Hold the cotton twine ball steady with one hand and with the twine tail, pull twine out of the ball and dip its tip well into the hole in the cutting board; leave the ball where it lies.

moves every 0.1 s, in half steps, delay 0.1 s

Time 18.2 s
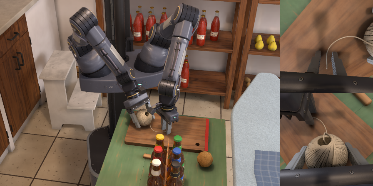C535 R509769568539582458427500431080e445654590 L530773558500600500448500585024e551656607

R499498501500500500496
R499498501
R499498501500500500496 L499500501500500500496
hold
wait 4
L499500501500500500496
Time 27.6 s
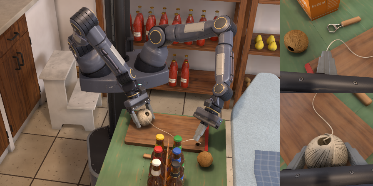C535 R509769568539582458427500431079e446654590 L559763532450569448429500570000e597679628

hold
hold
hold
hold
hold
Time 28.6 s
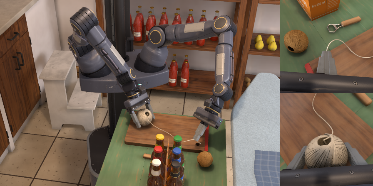C535 R509769568539582458427500431079e446654590 L559763532450569448429500570000e597679628

hold
hold
hold
hold
hold
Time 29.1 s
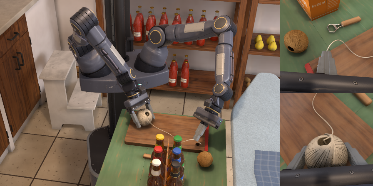C535 R509769568539582458427500431079e446654590 L559763532450569448429500570000e597679628

hold
hold
hold
hold
hold
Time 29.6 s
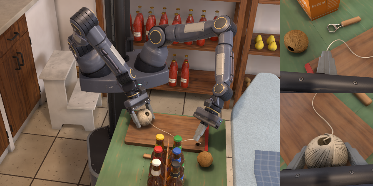C535 R509769568539582458427500431079e446654590 L559763532450569448429500570000e597679628

hold
hold
hold
hold
hold
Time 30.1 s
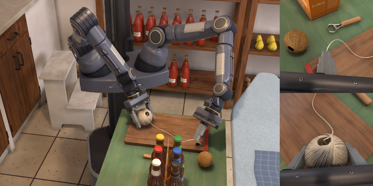C535 R509769568539582458427500431079e446654590 L559763532450569448429500570000e597679628

hold
hold
hold
hold
hold
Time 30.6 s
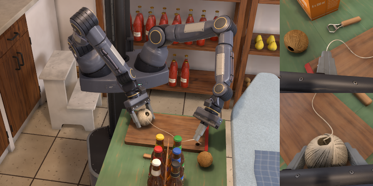C535 R509769568539582458427500431079e446654590 L559763532450569448429500570000e597679628

hold
L497498500503496506500
L497500500507490510500
L496502502510484515500
L494502503513480521500
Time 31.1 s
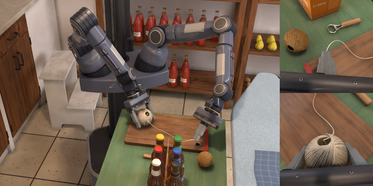C535 R509769568539582458427500431079e446654590 L559763532449569448426495567000e597680628

L494504503515478522500
L496504502515478522500
L494502500515478522500
L496502502515478522500
L500508503510484515500
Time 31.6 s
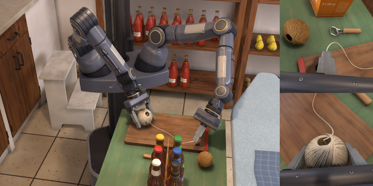C535 R509769568539582458427500431079e446654590 L558765532446565447418470548000e598682628

L503514506506492508500
L506516506503496503500
L507516507
L506514506
L504510504
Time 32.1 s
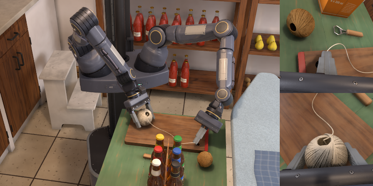C535 R509769568539582458427500431079e446654590 L560769533445564446417464542000e599685628

L500504503
hold
hold
hold
hold
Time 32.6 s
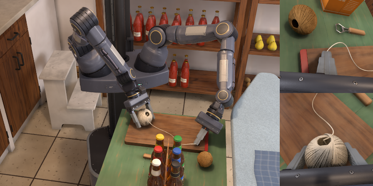C535 R509769568539582458427500431079e446654590 L560770534445564446417464542000e599685628

hold
hold
L496496502
hold
hold
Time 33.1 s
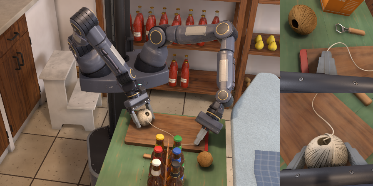C535 R509769568539582458427500431079e446654590 L560770534445564446417464542000e599685628

L499498501
hold
hold
hold
hold
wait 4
